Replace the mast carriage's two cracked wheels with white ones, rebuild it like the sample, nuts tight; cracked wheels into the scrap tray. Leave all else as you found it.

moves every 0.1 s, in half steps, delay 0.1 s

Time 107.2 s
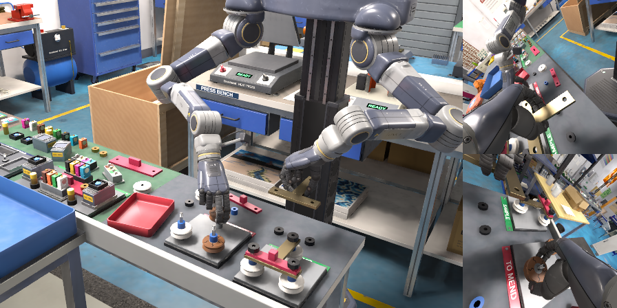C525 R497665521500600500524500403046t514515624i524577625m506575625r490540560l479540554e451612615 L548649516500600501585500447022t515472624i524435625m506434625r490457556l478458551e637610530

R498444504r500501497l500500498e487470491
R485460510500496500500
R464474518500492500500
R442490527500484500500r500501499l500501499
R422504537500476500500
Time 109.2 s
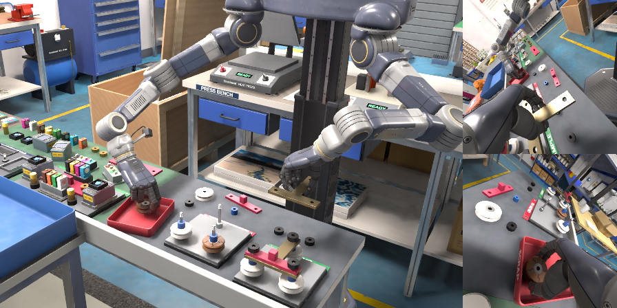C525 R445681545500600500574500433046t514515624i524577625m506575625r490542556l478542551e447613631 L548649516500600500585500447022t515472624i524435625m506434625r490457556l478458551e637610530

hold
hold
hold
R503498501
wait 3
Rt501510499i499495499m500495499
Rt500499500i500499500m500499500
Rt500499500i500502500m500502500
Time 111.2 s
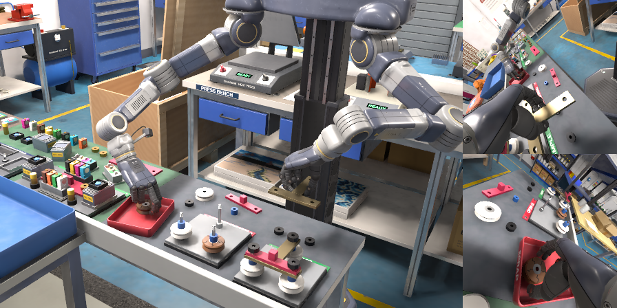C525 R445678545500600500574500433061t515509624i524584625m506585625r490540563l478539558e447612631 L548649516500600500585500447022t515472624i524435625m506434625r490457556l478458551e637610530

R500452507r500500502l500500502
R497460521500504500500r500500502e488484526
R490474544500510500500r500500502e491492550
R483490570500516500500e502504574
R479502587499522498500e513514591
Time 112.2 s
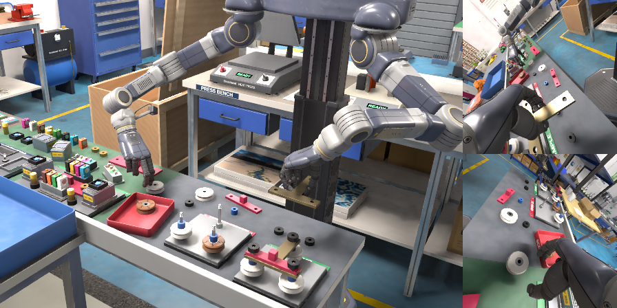C525 R438674573500600500556500417061t515509624i524584625m506585625r490540566l478539560e451614663 L548649517500600500585500447022t515472624i524435625m506434625r490457556l478458551e637610530

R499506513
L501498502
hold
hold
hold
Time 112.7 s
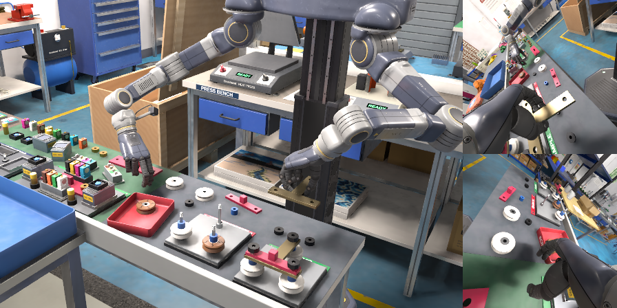C525 R437675574500600500555500417061t515509624i524584625m506585625r490540566l478539560e452615664 L548649516500600500585500447022t515472624i524435625m506434625r490457556l478458551e637610530

R517496508500494500500
R538496516500486500500
R557494523500478500500
R569492527500472500500e507500519
R569494527500472500500e506498517
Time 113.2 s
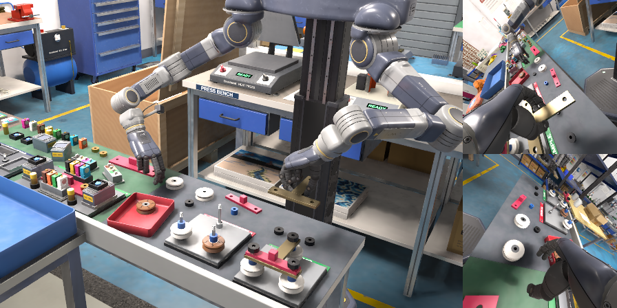C525 R449674579500600500567500426061t515509624i524584625m506585625r490540566l478539560e454615668 L548649517500600500585500447022t515472624i524435625m506434625r490457556l478458551e637610530

R561498525500476500500e507500515
R549504519500482500500
R535508514502488499500
R517504508
R507500503
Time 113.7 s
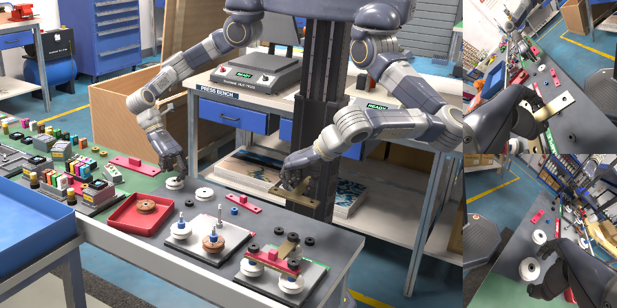C525 R460675583500600500578500437061t515509624i524584625m506585625r490540566l478539560e456616671 L548649516500600500585500447022t515472624i524435625m506434625r490457556l478458551e637610530

hold
R501500502
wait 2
R503504501498530501500
R504512500498560501500
R507516500500562500500
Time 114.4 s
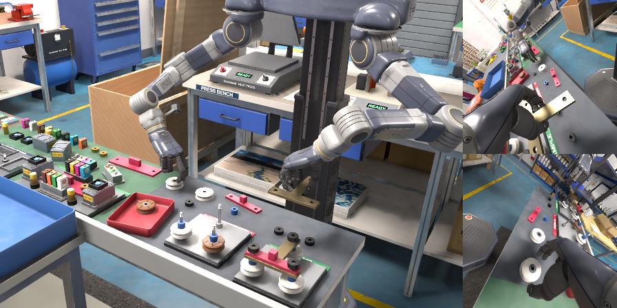C525 R460676583500600500561500421061t515509624i524584625m506585625r490540566l478539560e461619676 L548649516500600500585500447022t515472624i524435625m506434625r490457556l478458551e637610530

R506520498500548500500e537516524
R503526498500526500500
R500526500
R501516502
hold
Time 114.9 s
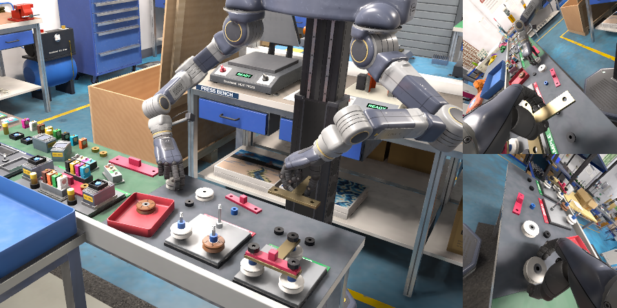C525 R461682582500600500542500409061t515509624i524584625m506585625r490540566l478539560e467622679 L548649516500600501585500447022t515472624i524435625m506434625r490457556l478458551e637610530

R502500503498500501500
hold
hold
Rt500505500i500495500m500496500
Rm500495500
Rt500505500i500495500m500495500
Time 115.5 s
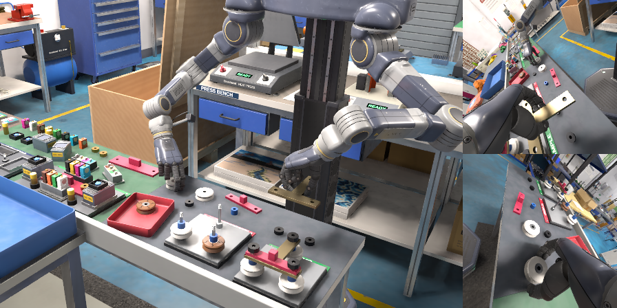C525 R461682583500600500542500409057t515511624i524582625m506583625r490540566l478539560e467622679 L548649516500600500585500447022t515472624i524435625m506434625r490457556l478458551e637610530

Rt500504500i500495500m500495500
Rt500504500i500495500m500495500
Rt500499500i499500500m500495500
Ri500501500m500498500
Rt500507499i500497500m500498499r500500499l501500499
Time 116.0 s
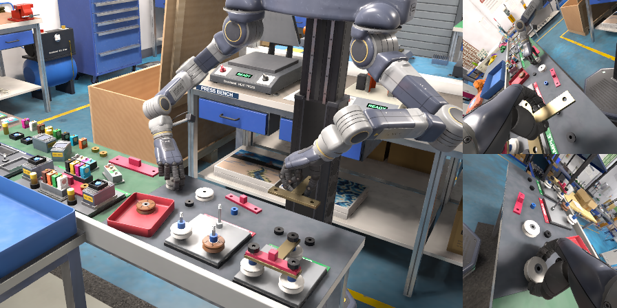C525 R461682583500600500542500409050t515512624i524579625m506577626r490540566l478539560e467622679 L548649516500600500585500447022t515472624i524435625m506434625r490457556l478458551e637610530

Rt501516498i500493499m500495498r500500497l501500497
Rt501521497i499490499m500492498
R500496500r500500497
R502482499t501519497i499489499m500490498r500500497l501500497
R506468494
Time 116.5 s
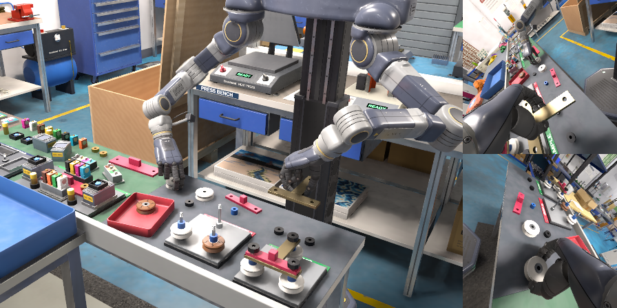C525 R461680582500600500542500409046t515516624i524577626m506576625r490540562l479539556e467622679 L548649516500600500585500447022t515472624i524435625m506434625r490457556l478458551e637610530

R517460475500502500500r500500497
R530456453500504500500r500501497l500500498
R541456434500506500500
R550460421500506500500
R554462414500508500500r500501498l500501498
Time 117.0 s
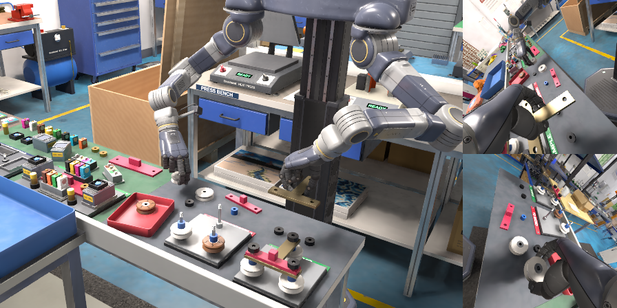C525 R469670568500600500539500408046t515515624i524577626m506576625r490540558l479539553e460622668 L548649516500600500585500447022t515472624i524435625m506434625r490457556l478458551e637610530

R554464414498510501500e468504411
R554466414498510501500
R554466414498510501500t502519497r499501499l500501499
R554466414499510498500
R554466417499510498500
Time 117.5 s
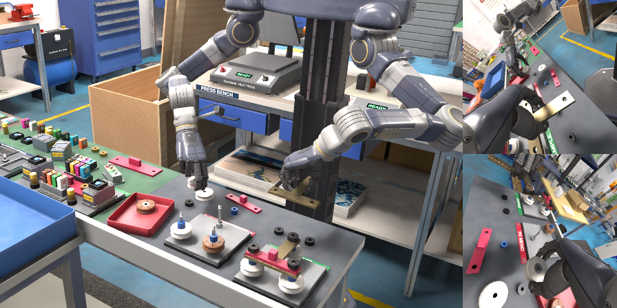C525 R485660541500600501529500404046t515515624i524577626m506576625r490542556l478541551e453623641 L548649516500600500585500447022t515472624i524435625m506434625r490457556l478458551e637610530

R551470420498508501500r500502499l500501499e495482399
R547476425498506501500e501478407
R541484437498506501500e508484422
R532496449e512492440
R522510467497502499500e513498464
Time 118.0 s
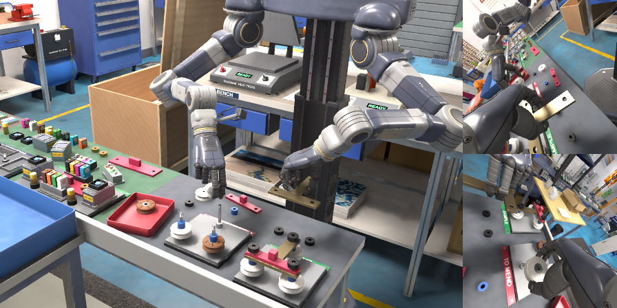C525 R496656524499600501525501403046t515515624i524577626m506576625r490543556l478542550e454619618 L548649516500600500585500447022t515472624i524435625m506434625r490457556l478458551e637610530

R513518483497502499500
R505514497
R501504502
hold
hold
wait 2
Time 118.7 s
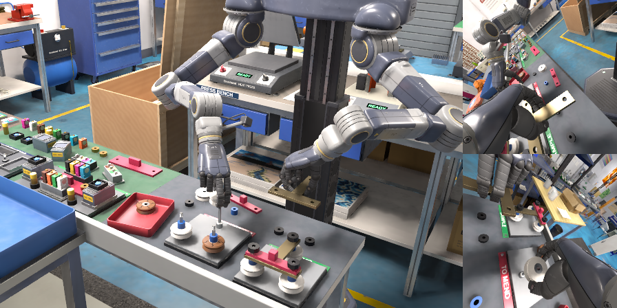C525 R498659521500600500524500403046t515515624i524577626m506576625r490543556l478542550e456619616 L548649516500600500585500447022t515472624i524435625m506434625r490457556l478458551e637610530

R499500503
hold
hold
R500498504
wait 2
R499502503
R500506500
R500508500
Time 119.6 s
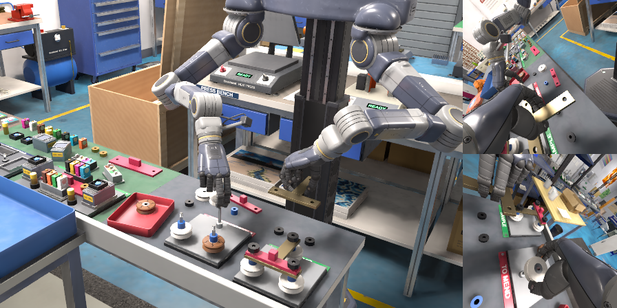C525 R497659521500600500524500403046t515515624i524577626m506576625r490543556l478542550e456620616 L548649516500600500585500447022t515472624i524435625m506434625r490457556l478458551e637610530

R501510502
R500510504
R499508503
R499508503
R499510503
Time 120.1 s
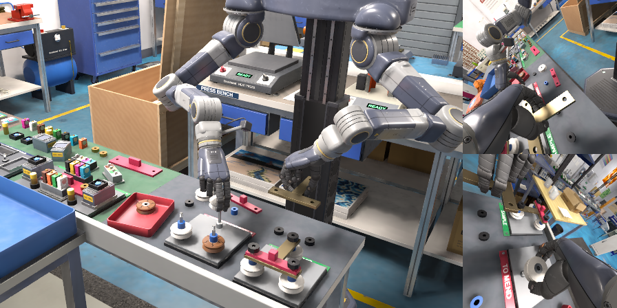C525 R498662521500600500524500403046t515515624i524577626m506576625r490543556l478542550e457621617 L548649516500600500585500447022t515472624i524435625m506434625r490457556l478458551e637610530

R499510503
R499510503
R499512503
R501496502
hold
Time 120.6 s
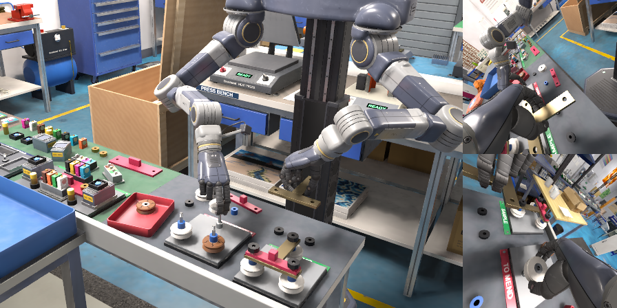C525 R498665521500600500524500403046t515515624i524577626m506576625r490543556l478542550e457622617 L548649516500600500585500447022t515472624i524435625m506434625r490457556l478458551e637610530

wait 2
R499498503
hold
R501498502
R505498504
R502498503
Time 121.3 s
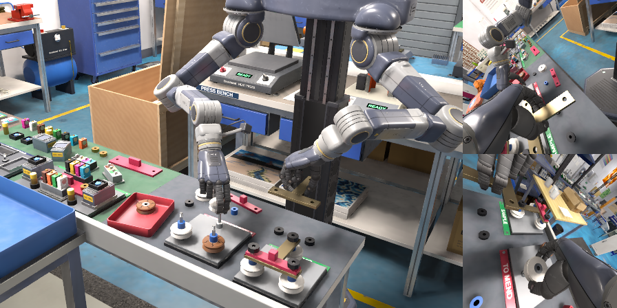C525 R498663521500600500524500403046t515515624i524577626m506576625r490543556l478542550e457622617 L548649516500600500585500447022t515472624i524435625m506434625r490457556l478458551e637610530

R495500503
hold
R499498506
hold
R500498500
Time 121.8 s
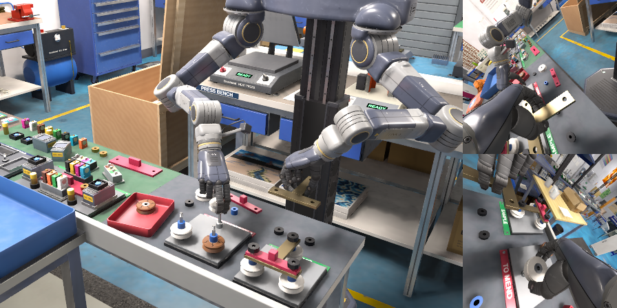C525 R498663522500600499524500403046t515516624i524577626m506576625r490543556l478542550e457622617 L548649516500600500585500447022t515472624i524435625m506434625r490457556l478458551e637610530

R502498499
R501500502
R500502504
R500506504
R499508503
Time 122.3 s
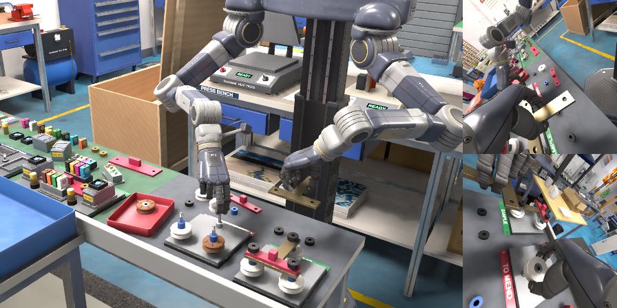C525 R498664521500600500524500403046t515516624i524577626m506576625r490543556l478542550e458622617 L548649516500600500585500447022t515472624i524435625m506434625r490457556l478458551e637610530

R499508503
R499508503
R499510503
R501510502
R501508502
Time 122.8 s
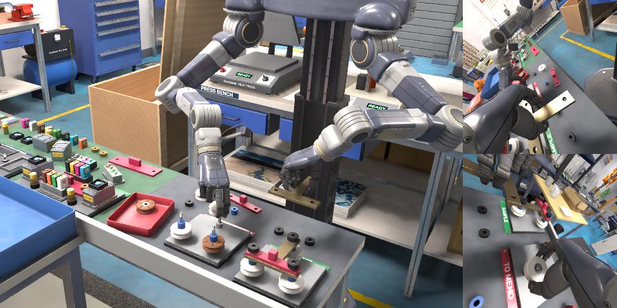C525 R497667521500600500524500403046t515516624i524577626m506576625r490543556l478542550e458623618 L548649516500600500585500447022t515472624i524435625m506434625r490457556l478458551e637610530

R499508503
R499508503
R499508503
R501508502
R499510503
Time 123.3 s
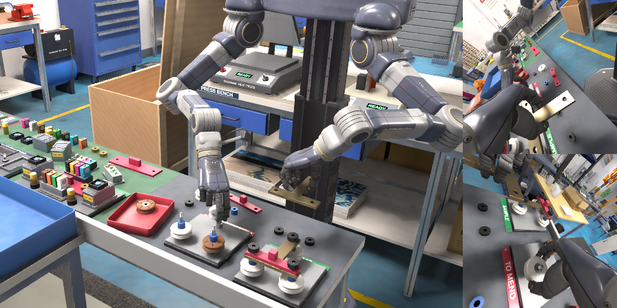C525 R497670521500600500524500403046t515516624i524577626m506576625r490543556l478542550e459624618 L548649516500600500585500447022t515472624i524435625m506434625r490457556l478458551e637610530

R499510503
R499508503t502519497i498489498m500492498
R501508502
R501508502
R500508504
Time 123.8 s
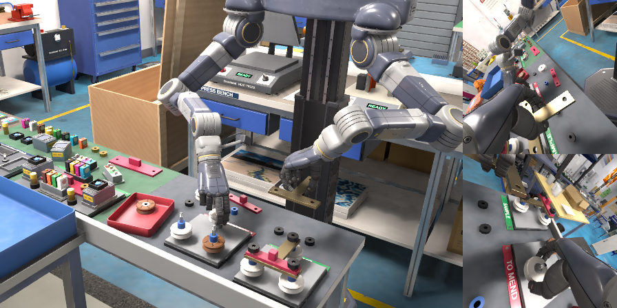C525 R497672521500600500524500403046t516515624i524577626m506576625r490543556l478542550e460625619 L548649516500600500585500447022t515472624i524435625m506434625r490457556l478458551e637610530

R500508504
hold
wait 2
Rt501512499i499493499m500495499
Rt500502500i500499500m500499500
Rt500499500i500501500m500501500
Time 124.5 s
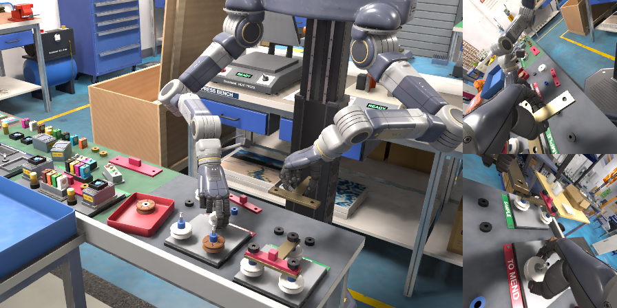C525 R498674521500600500524500403047t516515625i524577626m506576626r490543556l478542550e460626619 L548649516500600500585500447022t515472624i524435625m506434625r490457556l478458551e637610530

Rt500498500i500503500m500503500
Rt500497500i500503500m500504500
Rt500494500i500506500m500507500r500499501l500499501
Rt500495500r500499502l501497503
Rt500497500i500503500r500498506l500499504
Rr500499504l501498504
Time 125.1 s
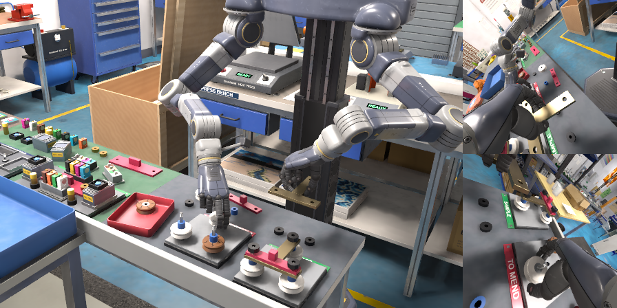C525 R498674522500600500524500403061t516509625i524584626m506584626r490542557l478540552e460626619 L548649516500600500585500447022t515472624i524435625m506434625r490457556l478458551e637610530

Rr500498507l501500505
R501492502t499501500r500499505
R501474502r500499505l500500503e490486492
R501454502r500500502l500500502e485478488
R499440503e484476486
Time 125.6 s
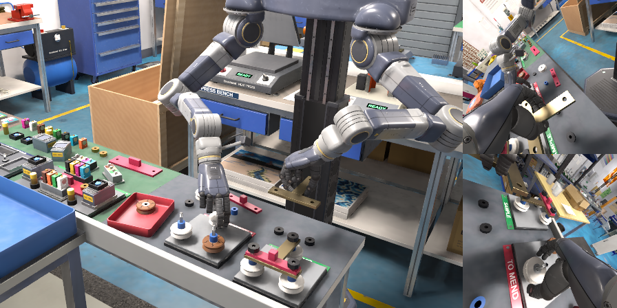C525 R498670521500600500524500403061t515509625i524585626m506585626r490540565l479539558e459623618 L548649516500600500585500447022t515472624i524435625m506434625r490457556l478458551e637610530

R500436504e484476486
R503446508
R506460517
R512476535
R520494554502498499500
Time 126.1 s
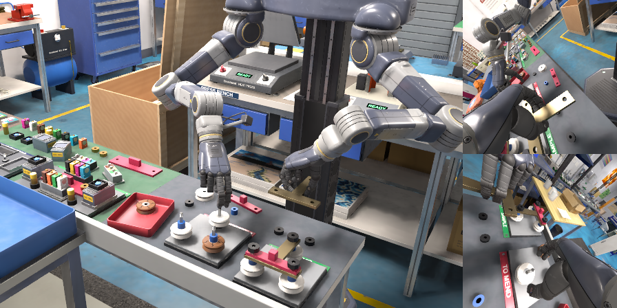C525 R499656525500600500524500403061t515509625i524585626m506585626r490540566l479539559e456620618 L548649516500600501585500447022t515472624i524435625m506434625r490457556l478458551e637610530

R525510569502494499500
R528524575500494500500e506526558
R525536567
R521546555500498500500
R516554540
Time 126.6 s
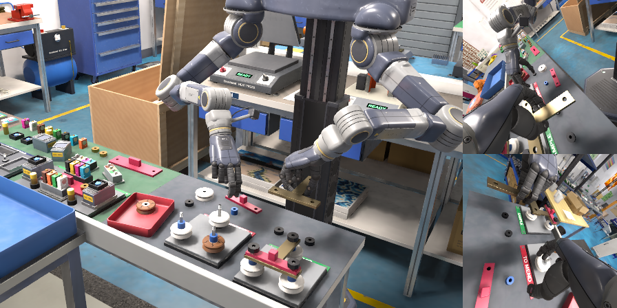C525 R505662541500600499527499404061t515509625i524585626m506585626r490540566l479539559e459628634 L548649517500600500585500447022t515472624i524435625m506434625r490457556l478458551e637610530

R510556524502498499500
R505548511
R502534506
R500516504
R499504503
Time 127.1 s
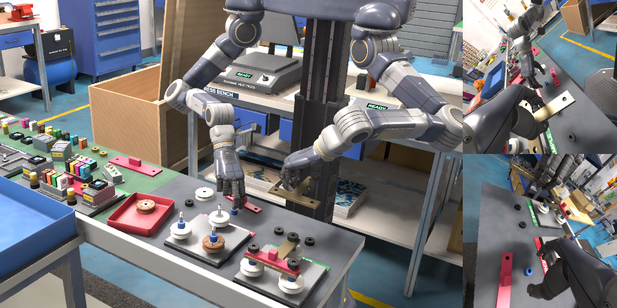C525 R507675546500600500528500404061t515509625i524585626m506585626r490540566l479539559e462632639 L548649516500600500585500447022t515472624i524435625m506434625r490457556l478458551e637610530

hold
hold
R501514502t500506500i500494500m500493500
R503530501t500511500i500489500m500488500
R503534501t500511500i500489500m500488500
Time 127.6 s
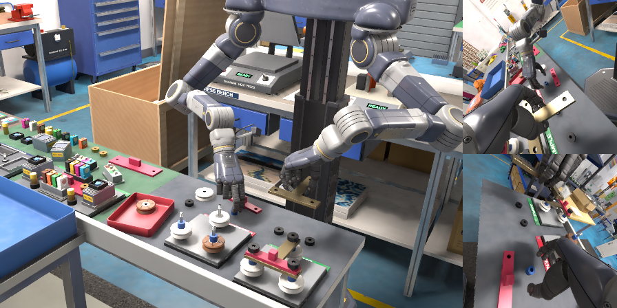C525 R507678546500600500528500404051t515514625i524580626m506579626r490540566l479539559e463633640 L548649516500600500585500447022t515472624i524435625m506434625r490457556l478458551e637610530

R501530502t500511500i500489500
R501516502498500501500t500503500m500494500
R499504503t500503500
Ri500498499m500498499
Rt501508499i500495499m500496499r500500499
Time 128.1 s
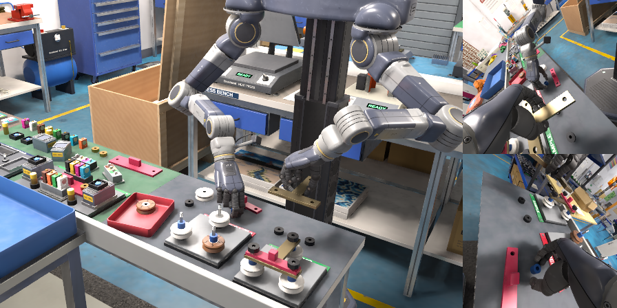C525 R507682546500600500528500404031t515523625i524569626m506569626r490540566l479539559e465634641 L548649516500600500585500447022t515472624i524435625m506434625r490457556l478458551e637610530

Rt500505500i500495500m500495500r500500501
Rt500505500r500500501
Rt500504500i500496500m500496500r500500501
Rt500505500i500495500m500495500
Rt500505500i500495500m500495500
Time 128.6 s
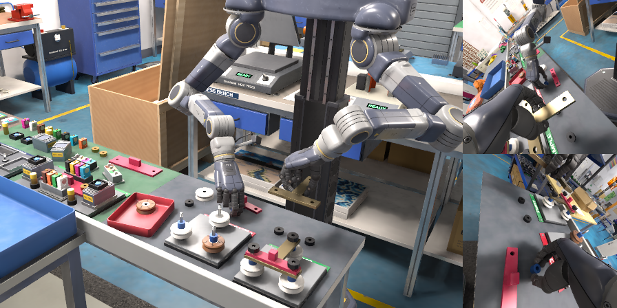C525 R507682546500600500528500404017t515530624i524562625m506563625r490540566l479539559e465634641 L548649516500600500585500447022t515472624i524435625m506434625r490457556l478458551e637610530

Rt500505500i500495500m500495500
Rt500499500i500500499m500495500
Rm500495500
Rm500495499
Rt500505499i499499500m500499499
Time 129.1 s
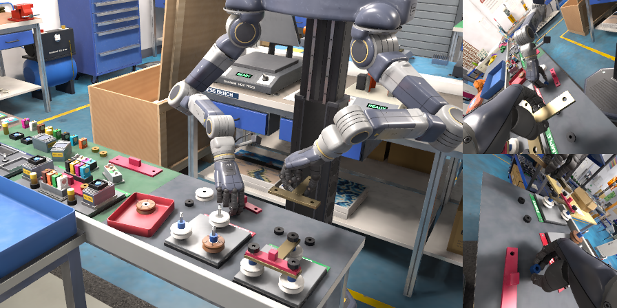C525 R507682546500600500528500404014t515530625i524561625m506556626r490540566l479539559e465634641 L548649516500600500585500447022t515472624i524435625m506434625r490457556l478458551e637610530

Rt500510498i499497500m500499499r500500498l500500499
Rt500508498r500500497l500500497
R501496502i500496499m500498499
R501480502t501506498i499495498m500497498r500500497e487492491
R500460500t501507498i499494498m500496498r500500497l501501498e483486487
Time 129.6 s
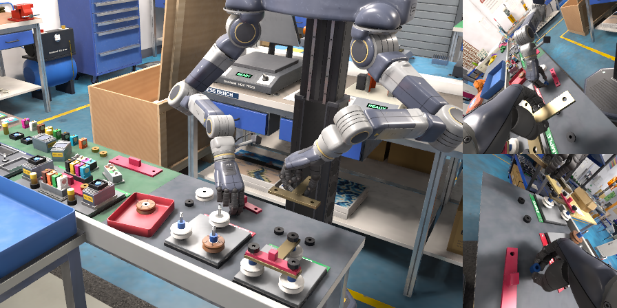C525 R507679545500600500528500404010t515533624i524561625m506555624r490540563l478539556e463633640 L548649516500600500585500447022t515472624i524435625m506434625r490457556l478458551e637610530

R497438495l501501498
R494422487t502508498m500498499r500500497l501501498
R490422476500502500500r500500497l500501498
R483432461t502509498l500500498
R478448446500502500500t501509498i499494498r500501497l500500498
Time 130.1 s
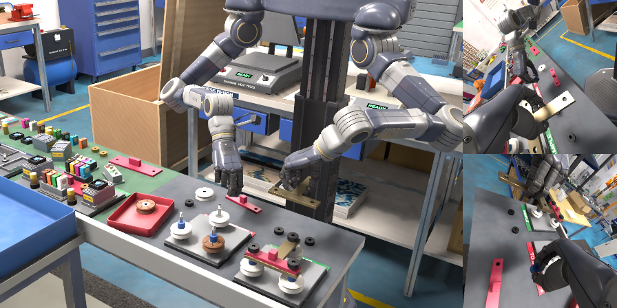C525 R505662540500600500527500404010t515533624i524561625m506554624r490540559l479541553e458627630 L548649516500600500585500447022t515472624i524435625m506434625r490457556l478458551e637610530

R474462436500504500500l500501498e482464438
R473476434500504500500i499493498m500498499e488466444
R474488441500504500500r499501499e496476453
R481504458t502509497e502488470
R487514475497502499500t502510497m500497499r499501499e505498485
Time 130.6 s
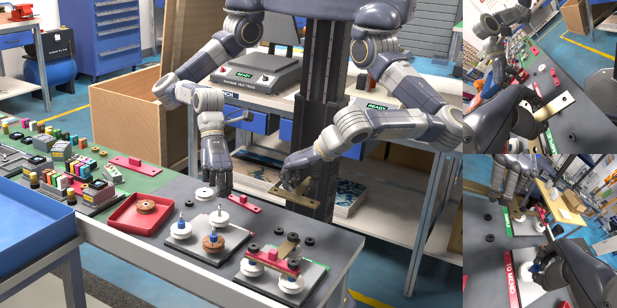C525 R498657522500600501524501403009t515534624i524561625m506554624r490542557l478542551e456620616 L548649516500600500585500447022t515472624i524435625m506434625r490457556l478458551e637610530

R494512490r500501499
Ri498492497r500502499
hold
hold
R498500501
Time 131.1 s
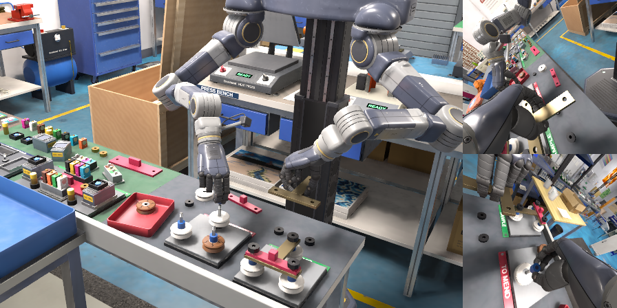C525 R497659521500600500524500403009t515534624i523561625m506554624r490543556l478542551e456620616 L548649516500600500585500447022t515472624i524435625m506434625r490457556l478458551e637610530

R497504502
R497508502
R498510501
R501508502
R502508503
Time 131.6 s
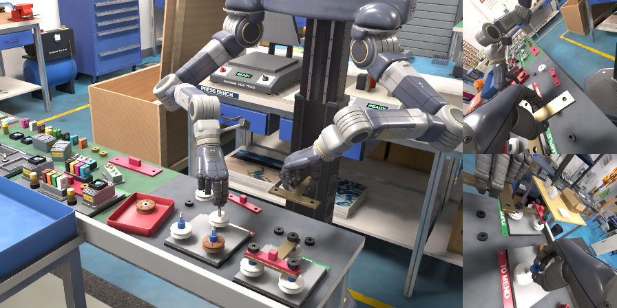C525 R497661521500600500524500403009t515534624i523561625m506554624r490543556l478542551e457621617 L548649516500600500585500447022t515472624i524435625m506434625r490457556l478458551e637610530

R499510503
R499510503
R499510503
R499510503
R499510503
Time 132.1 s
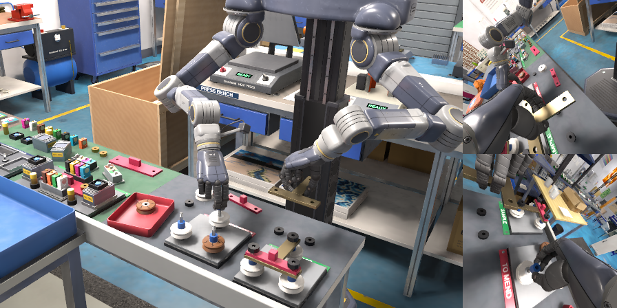C525 R497664521500600500524500403009t515534624i523561625m506554624r490543556l478542551e458622617 L548649516500600500585500447022t515472624i524435625m506434625r490457556l478458551e637610530

R499508503
R499508503
R501510502
R501510502
R499508503
